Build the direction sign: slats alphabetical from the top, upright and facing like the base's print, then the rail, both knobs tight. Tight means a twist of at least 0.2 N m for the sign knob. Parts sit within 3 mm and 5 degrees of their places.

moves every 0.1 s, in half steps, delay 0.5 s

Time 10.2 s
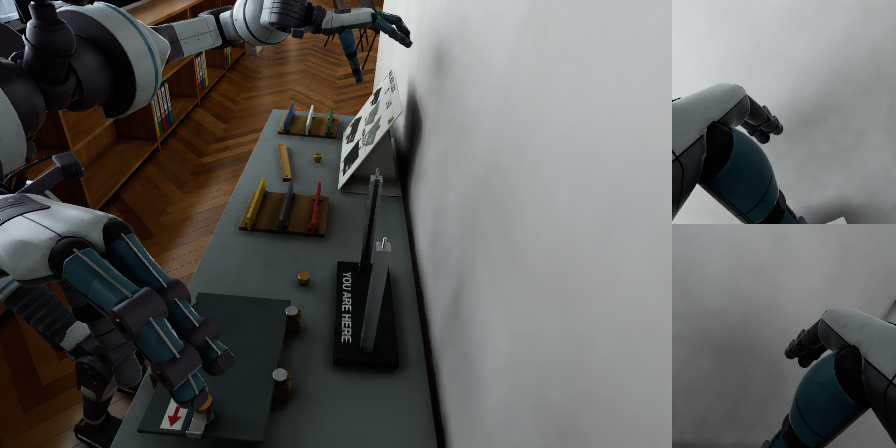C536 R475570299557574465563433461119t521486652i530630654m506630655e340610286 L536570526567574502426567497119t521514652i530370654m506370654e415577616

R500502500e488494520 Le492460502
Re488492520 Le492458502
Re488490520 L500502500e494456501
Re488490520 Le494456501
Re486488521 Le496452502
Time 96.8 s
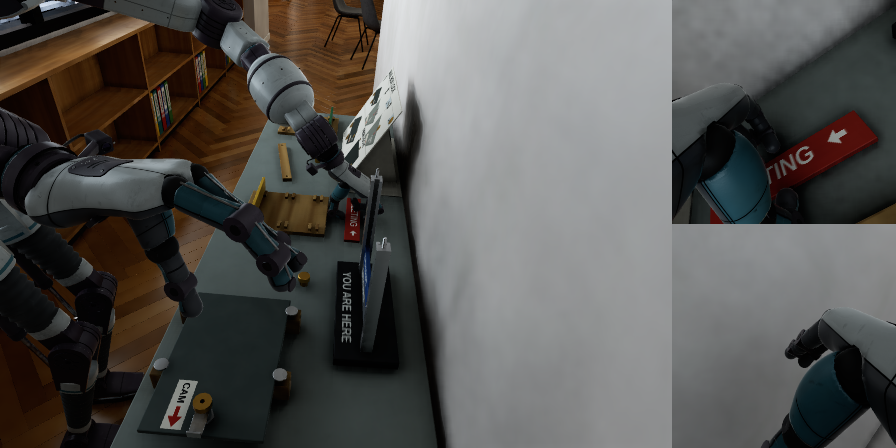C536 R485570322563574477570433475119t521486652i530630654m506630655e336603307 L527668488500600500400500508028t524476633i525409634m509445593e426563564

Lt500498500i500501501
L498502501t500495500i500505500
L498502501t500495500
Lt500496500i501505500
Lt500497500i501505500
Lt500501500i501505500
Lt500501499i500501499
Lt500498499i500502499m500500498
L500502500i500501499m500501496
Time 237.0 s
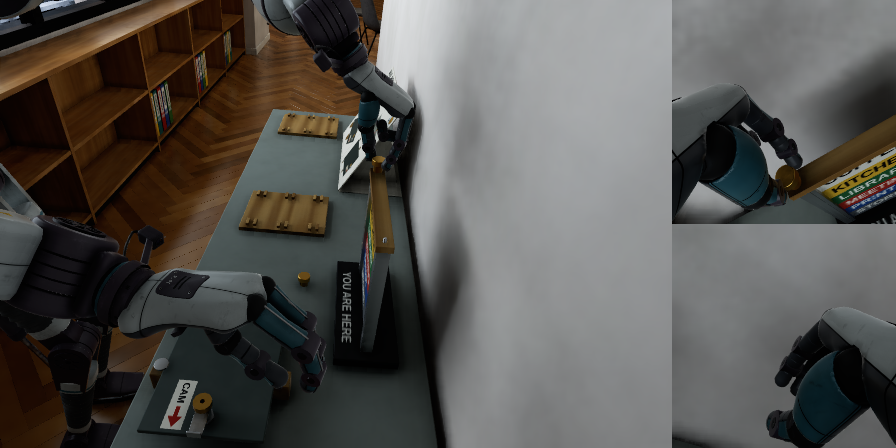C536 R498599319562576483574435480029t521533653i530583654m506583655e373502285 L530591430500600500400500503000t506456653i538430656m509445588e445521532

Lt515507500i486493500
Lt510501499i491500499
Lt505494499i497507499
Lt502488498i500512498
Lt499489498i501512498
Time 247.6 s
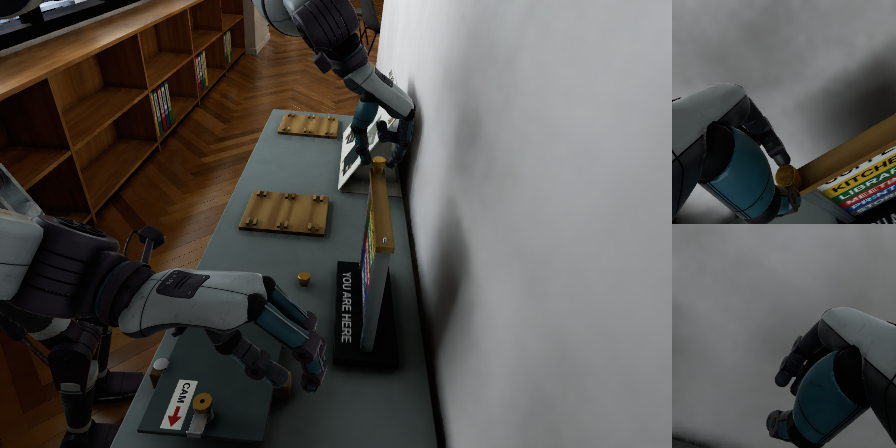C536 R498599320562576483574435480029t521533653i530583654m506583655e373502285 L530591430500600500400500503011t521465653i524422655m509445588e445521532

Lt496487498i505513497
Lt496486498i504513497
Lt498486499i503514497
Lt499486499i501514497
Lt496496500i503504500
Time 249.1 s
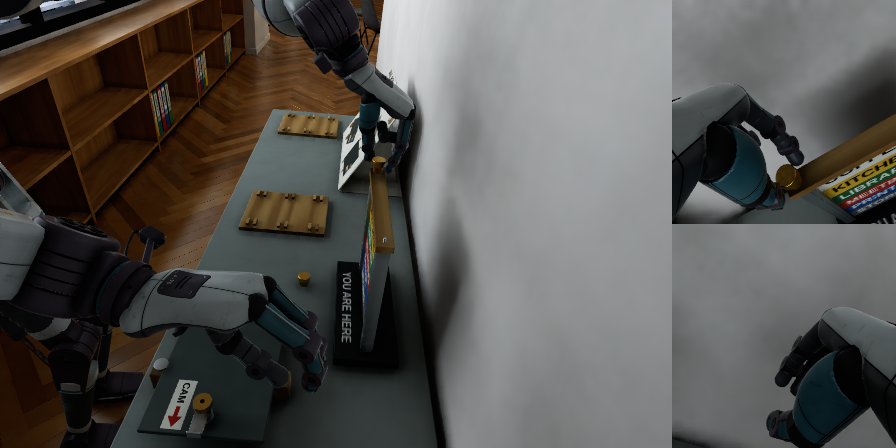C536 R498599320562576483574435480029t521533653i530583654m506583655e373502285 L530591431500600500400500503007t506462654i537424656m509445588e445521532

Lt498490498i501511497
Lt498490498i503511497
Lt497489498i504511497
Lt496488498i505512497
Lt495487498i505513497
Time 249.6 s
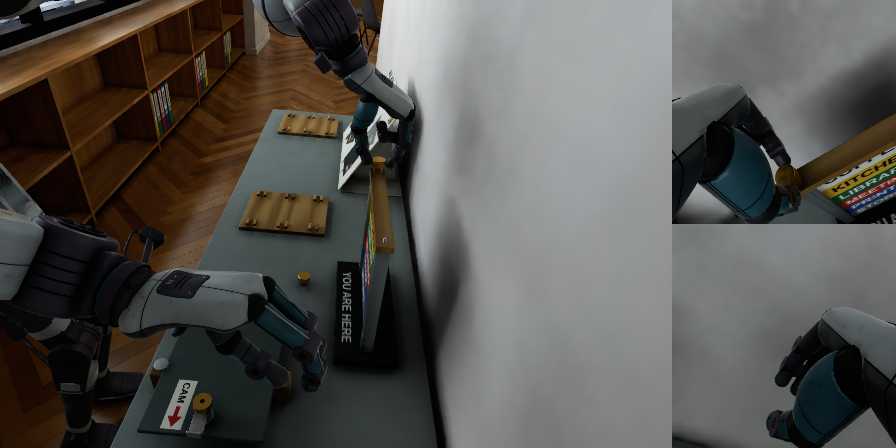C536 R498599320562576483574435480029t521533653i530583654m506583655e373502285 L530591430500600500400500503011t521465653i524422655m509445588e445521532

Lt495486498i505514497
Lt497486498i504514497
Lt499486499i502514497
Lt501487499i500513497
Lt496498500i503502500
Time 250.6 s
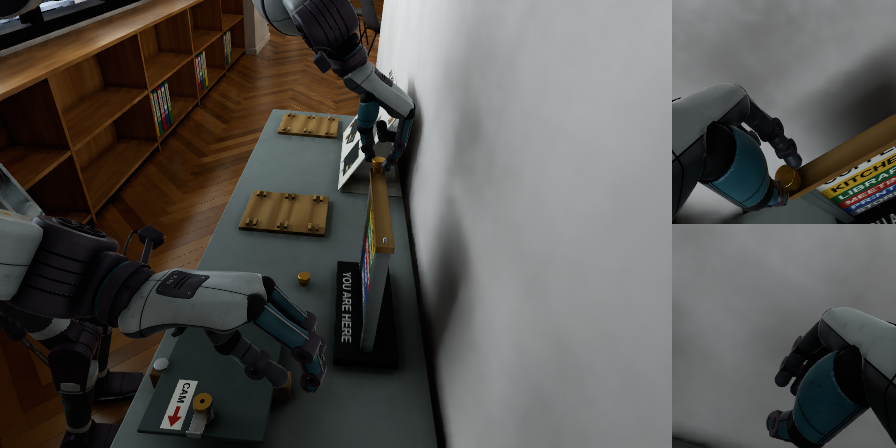C536 R498599319562576483574435480029t521533653i530583654m506583655e373502285 L530591430500600500400500503000t506457654i538430656m509445588e445521532

Lt515506499i487495499
Lt509499499i492502499
Lt504492498i497509498
Lt502488498i500512498
Lt499489498i502512498
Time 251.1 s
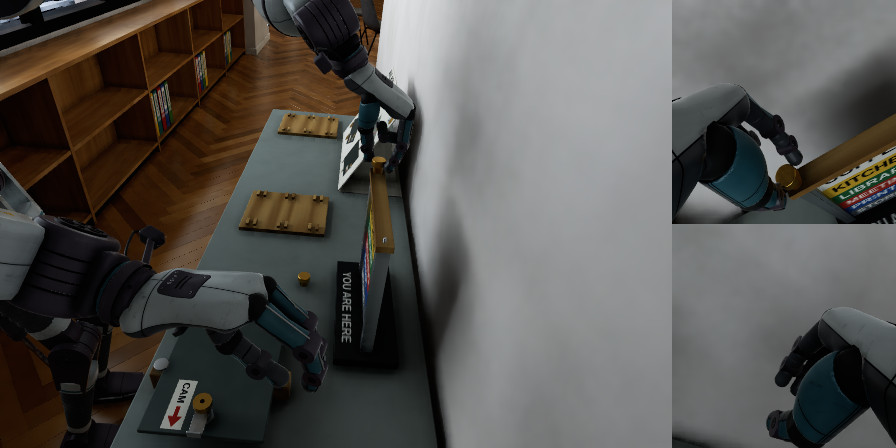C536 R498599320562576483574435480029t521533653i530583654m506583655e373502285 L530591431500600500400500503010t510464654i534422656m509445588e445521532

Lt498490498
Lt497489498i503511497
Lt496489498i504511497
Lt496488498i506512497
Lt496487498i506513497
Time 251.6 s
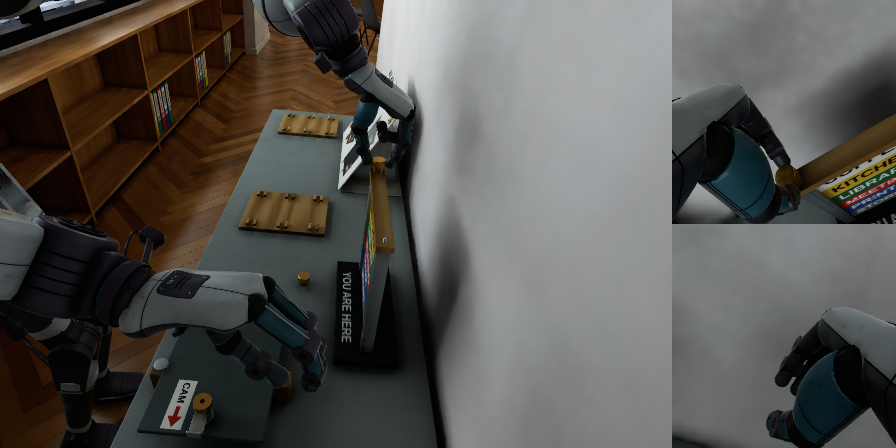C536 R498599320562576483574435480029t521533653i530583654m506583655e373502285 L530591430500600500400500503010t521464653i524423655m509445588e445521532

Lt496486499i504514497
Lt498486499i502514497
Lt500486499i500513497
Lt497497500i503503500
Lt495500500i504500500
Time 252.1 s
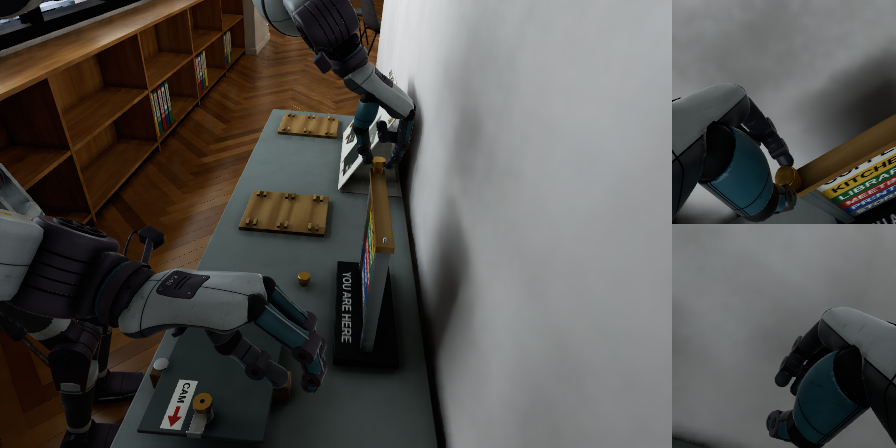C536 R498599319562576483574435480029t521533653i530583654m506583655e373502285 L530591430500600500400500503007t514462653i530424656m509445588e445521532

Lt495502499i504498499
Lt499504499i500496499
L500500500t507508500i494492500
Lt514510500i487491500
Lt516508500i485493500
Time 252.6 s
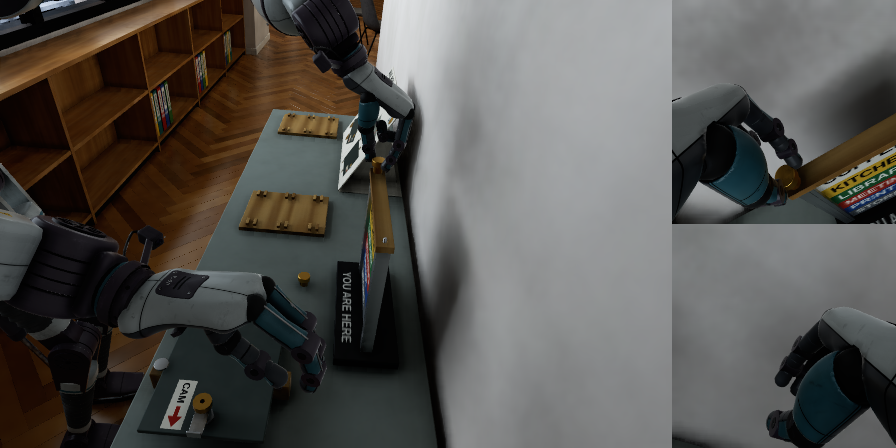C536 R498599319562576483574435480029t521533653i530583654m506583655e373502285 L530591430500600500400500503000t506457654i538430656m509445588e445521532

Lt512503500i490499500
Lt506495499i496506499
Lt503489498i500511498
Lt502488498i501512498
Lt498490498
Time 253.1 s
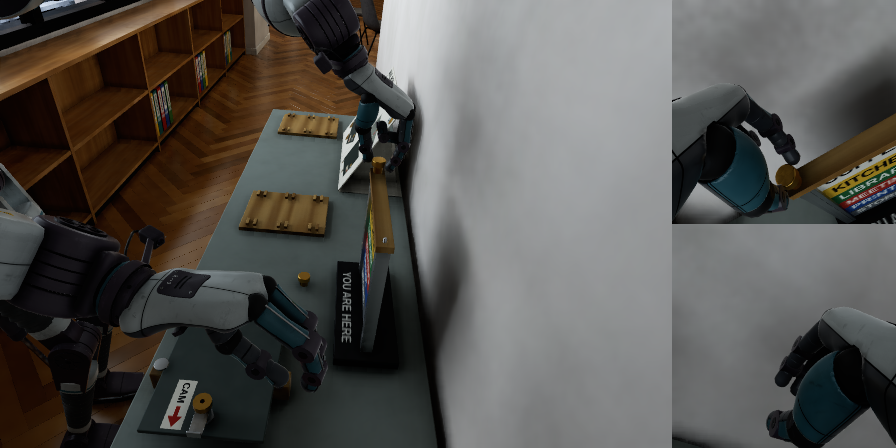C536 R498599320562576483574435480029t521533653i530583654m506583655e373502285 L530591430500600500400500503012t513466654i531420655m509445588e445521532

Lt497490498i502511497
Lt496489498i504511497
Lt496488498i506512497
Lt495487498i506513497
Lt496486498i505514497
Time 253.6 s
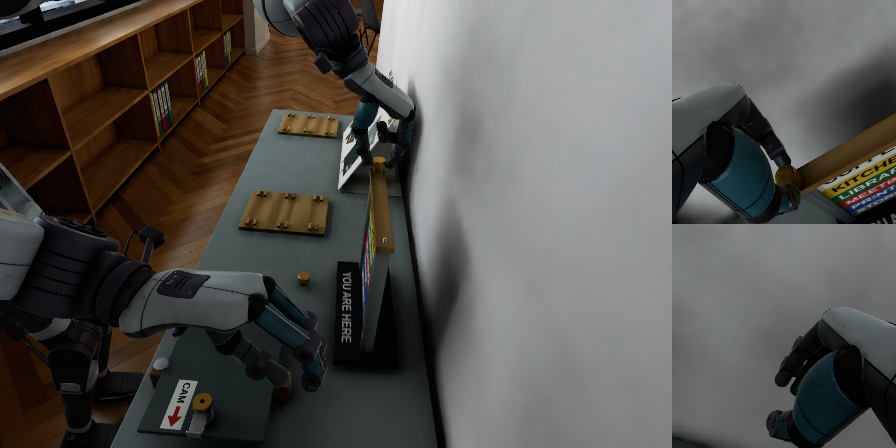C536 R498599320562576483574435480029t521533653i530583654m506583655e373502285 L530591430500600500400500503010t521464653i524423656m509445588e445521532

Lt497486499i503514497
Lt499486499i501514497
L501502502
Lt496499500i503501500
Lt495503500i504498500
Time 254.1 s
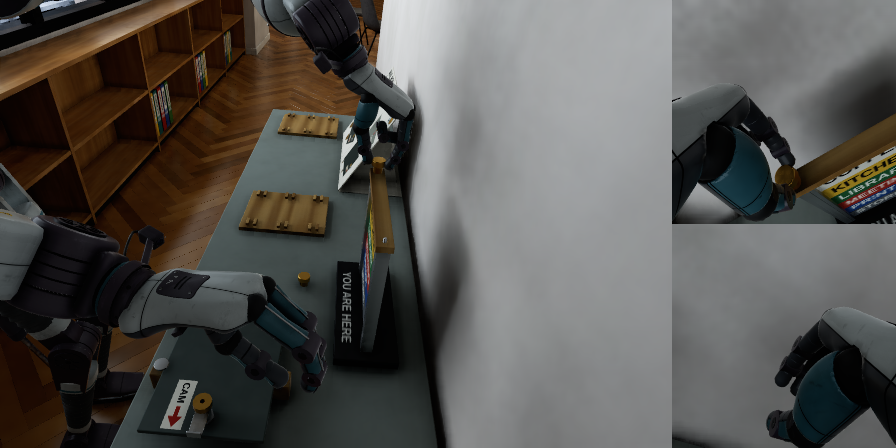C536 R498599320562576483574435480029t521533653i530583654m506583655e373502285 L530591430500600500400500503006t513461653i532425656m509445588e445521532

Lt497504500i503496500
Lt504507500i497493500
Lt511509500i489491500
Lt516509500i485492500
Lt513505499i487496499
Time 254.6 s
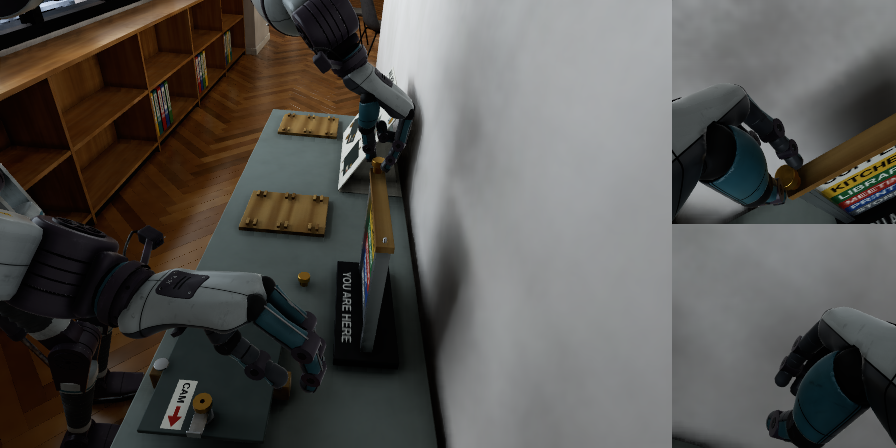C536 R498599319562576483574435480029t521533653i530583654m506583655e373502285 L530591430500600500400500503000t504457654i539430656m509445588e445521532

Lt508498499i494503499
Lt504491498i499509498
Lt502488498i501512498
Lt499490498i501511498
Li502511498
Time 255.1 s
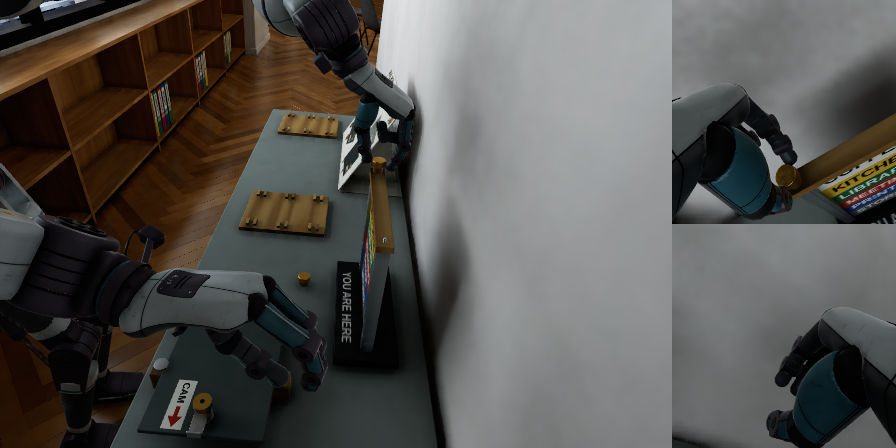C536 R498599320562576483574435480029t521533653i530583654m506583655e373502285 L530591430500600500400500503014t516467654i528419656m509445588e445521532

Lt497489498i504511497
Lt496488498i505512497
Lt495487498i505512497
Lt496486498i505513497
Lt497486499i504514497
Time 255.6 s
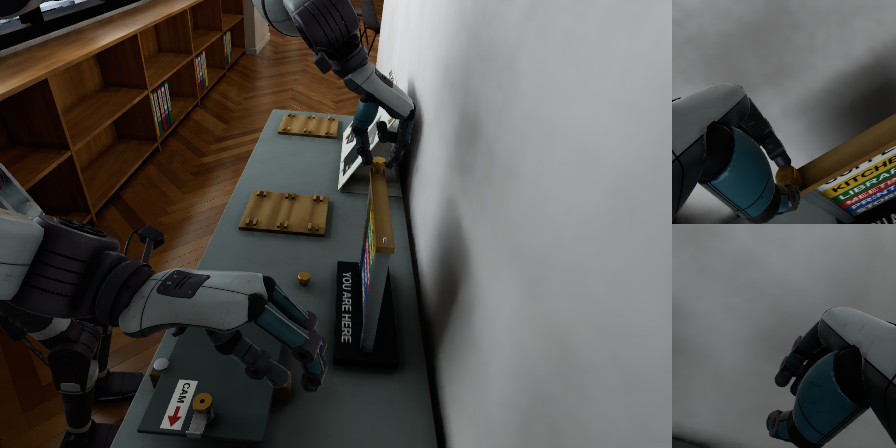C536 R498599320562576483574435480029t521533653i530583654m506583655e373502285 L530591430500600500400500503010t520464653i524423656m509445588e445521532

Lt498486499i502514497
Lt500486499i500513497
Lt496497499i503502499
Lt494500499i504499499
Lt495502499
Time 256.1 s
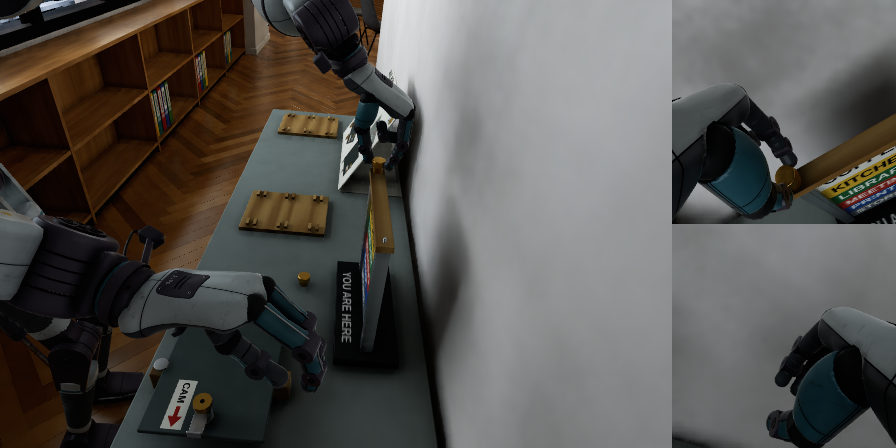C536 R498599319562576483574435480029t521533653i530583654m506583655e373502285 L530591430500600500400500503004t511460654i535426656m509445588e445521532

Lt500505500i499495500
L500500500t508509500i492492500
Lt515510500i486491500
Lt516507500i486494500
Lt510501500i491500500
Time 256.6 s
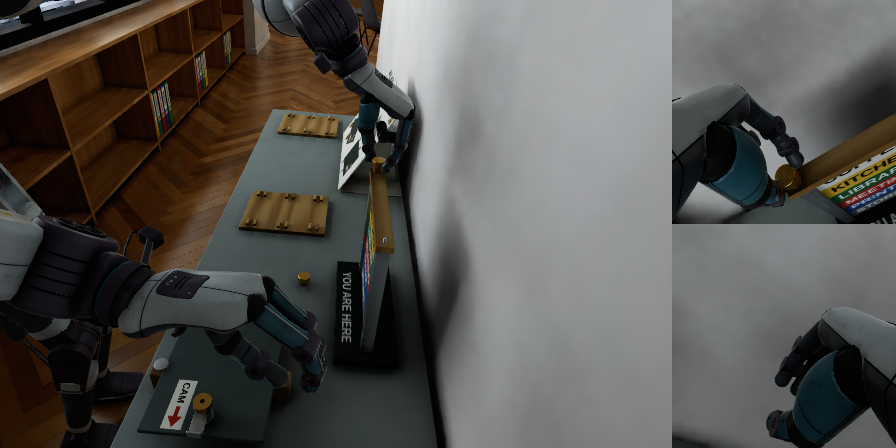C536 R498599320562576483574435480029t521533653i530583654m506583655e373502285 L530591430500600500400500503000t503457653i541429655m509445588e445521532

Lt505493499i497507499
Lt502488498i500512498
Lt499489498i501512498
Li502511498
Lt498490498i503511497
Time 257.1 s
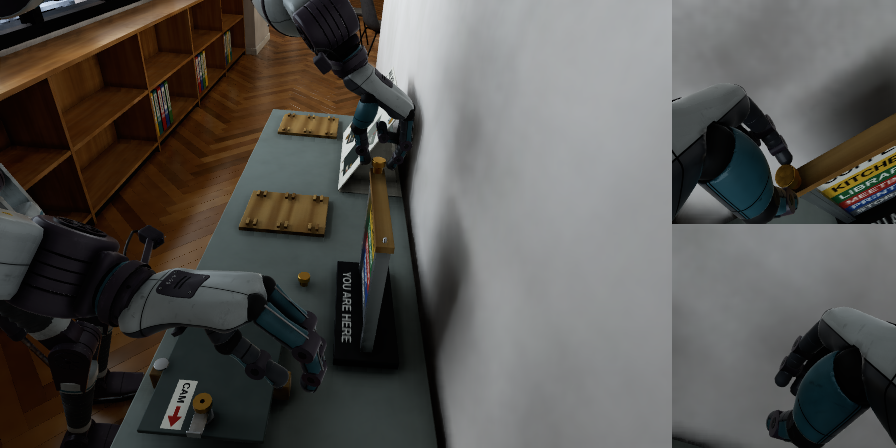C536 R498599320562576483574435480029t521533653i530583654m506583655e373502285 L530591430500600500400500503015t520468653i525419655m509445588e445521532

Lt497489498i505511497
Lt495488498i505512497
Lt494486498i505513497
Lt494485498i504514497
Lt496485498i504514497
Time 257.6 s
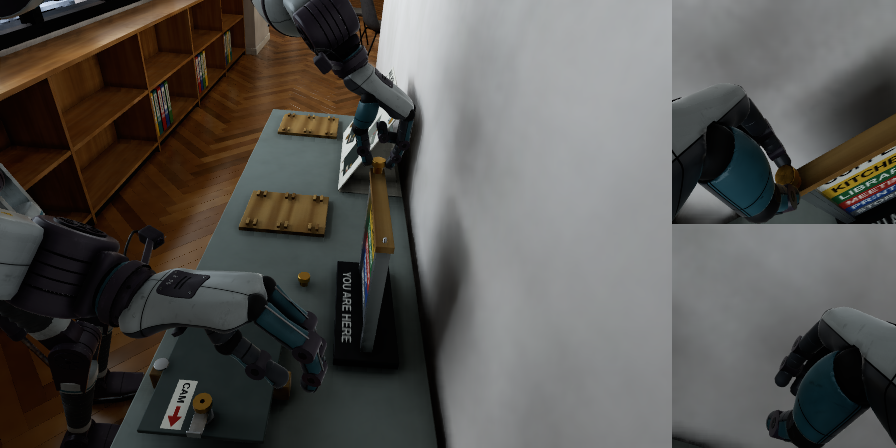C536 R498599320562576483574435480029t521533653i530583654m506583655e373502285 L530591430500600500400500503010t520464653i525423656m509445588e445521532

Lt497485498i502514497
Lt500488499i500511498
Lt499493499i500506498
Lt495498499i503500499
Lt493500498i504498499
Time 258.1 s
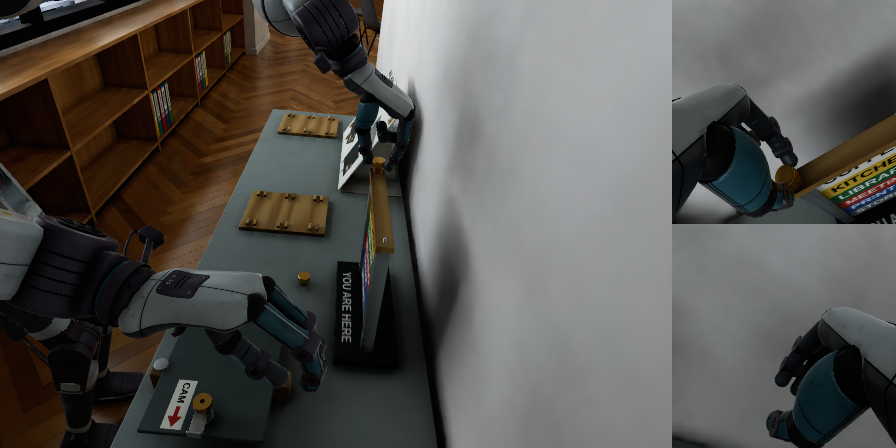C536 R498599319562576483574435480029t521533653i530583654m506583655e373502285 L530591430500600500400500503005t512461654i535427656m509445588e445521532

Lt498503499i501495500
Lt506508500i494492500
Lt513510500i487491500
Lt515508500i485493500
Lt498499500i501500500
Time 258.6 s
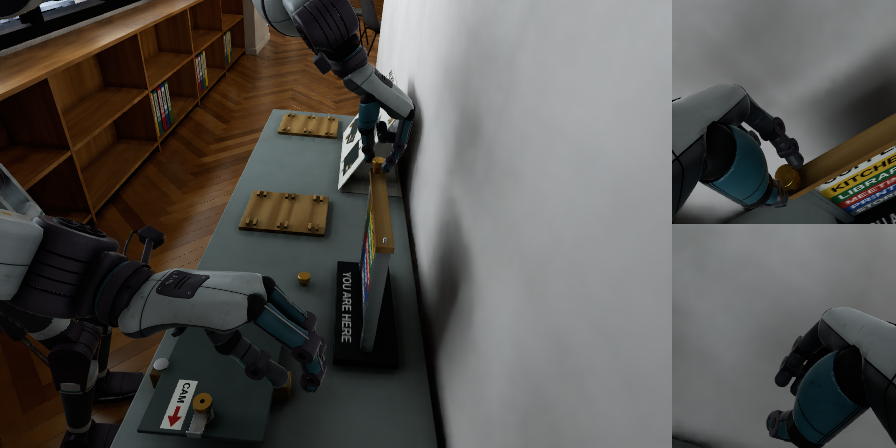C536 R498599320562576483574435480029t521533653i530583654m506583655e373502285 L530592430500600500400500503000t504458654i540429655m509445588e445521532

Lt503500500i497498500m500500504
Lt505500500i496497500m500500505
hold
Li496499500
L500494500
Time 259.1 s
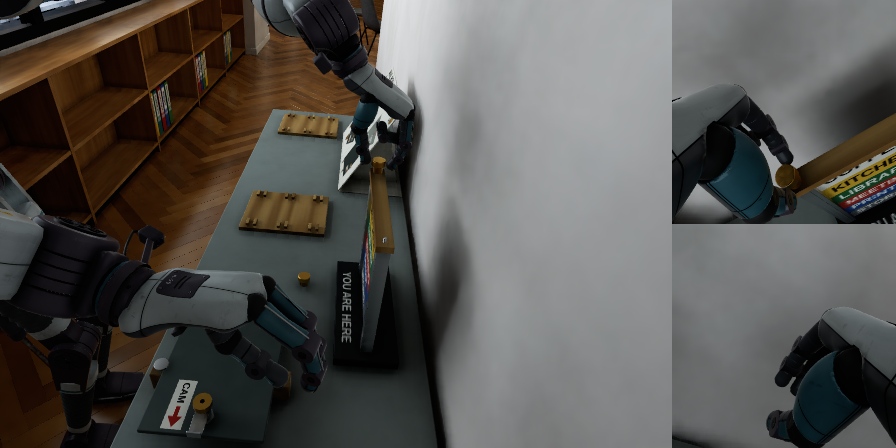C536 R498599320562576483574435480029t521533653i530583654m506583655e373502285 L530591430500600500400500503015t517468653i527419655m509445588e445521532

L498476501499500498500t500504499i498497499
L487456497498500496500t500505500i499495499
L457448490497500490500
L424460482494502483500e488474538
L402494478490502476500e487494545
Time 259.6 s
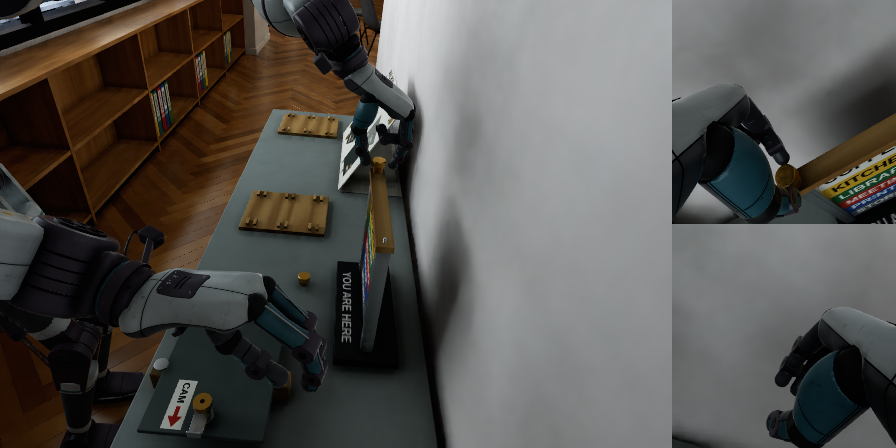C536 R498599320562576483574435480029t521533653i530583654m506583655e373502285 L530591430500600500400500503016t521467654i523417655m509445593e445521532

L402536480488500472500e489526541
L424580487486500471500e493566530
L451606491486500473500e496590522
L466620495488500477500e496600513
L472622494492502484500e495598503
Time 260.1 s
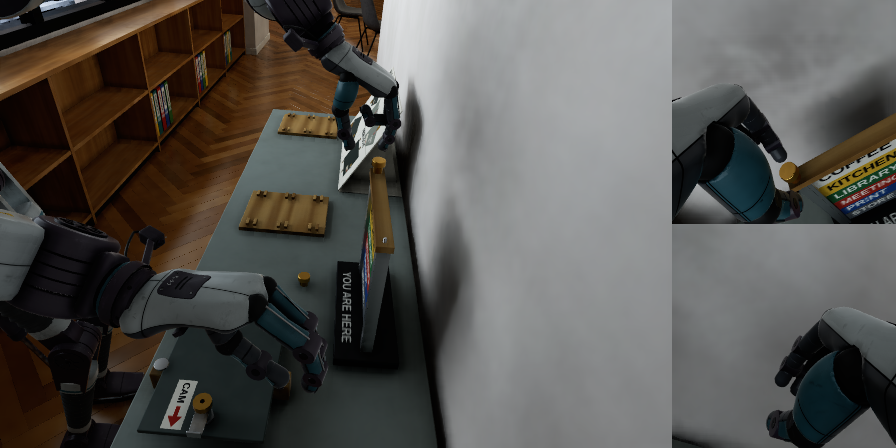C536 R498599319563576483574435480029t521533653i530583654m506583655e373502285 L518582427512599495401513503023t521472653i522412655m509445593e443516539

L476618492499502498500e496576488
L478618491505500513500e501556475
L479616490510500524500e504542464
L483614493513500529500e507538461
L485610492514500531500e507534456
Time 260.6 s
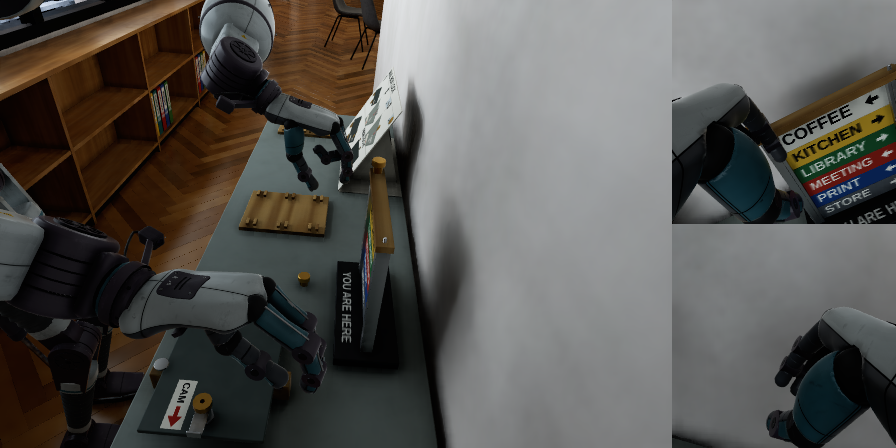C536 R498599320562576483574435480029t521533653i530583654m506583655e373502285 L505606424533593485406534501023t521472654i522412655m509445593e441537544

L486600494514500529500e507530456
L490572494513500525500e506518459
L493546495511500521500
L496520497
hold
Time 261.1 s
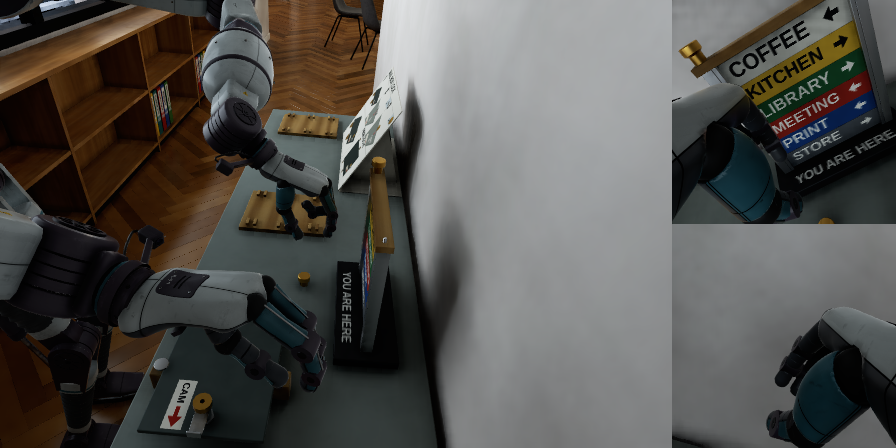C536 R498599319562576483574435480029t521533653i530583654m506583655e373502285 L499637423514599493401514503023t521472654i522412655m509445593e442549536

hold
hold
hold
L501514502t501498500
L501530502t501497500
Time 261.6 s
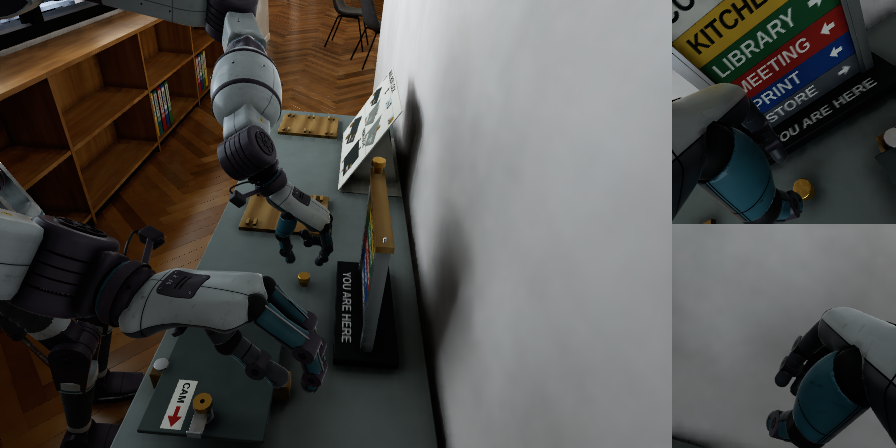C536 R498599319562576483574435480029t521533653i530583654m506583655e373502285 L497648422500600500400500504023t521472654i522412655m509445593e443552529

L499548503t501494499i501504500m500501498e496526493
L500552500t500500499i500501500m500501500e495528491
L501544502t500501500i500501500e495526491
L500534500e495520494
L500516500
